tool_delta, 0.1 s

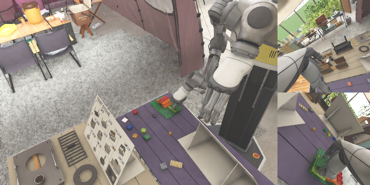R 178 1004 953, -15 97 19, -82 -1 -57, 17, tips 15 27 134, 17 72 135, 7 48 68, -11 47 60. L 187 434 415, 0 100 0, 68 0 73, 104, tips 9 10 133, 25 -112 135, 7 -113 135, -11 -113 131. Base. Camera 1057, -5 67 74, 100 7 0

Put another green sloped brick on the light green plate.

R498500491500500500501t500500500i500501500r500500500 L500500500 B500500500
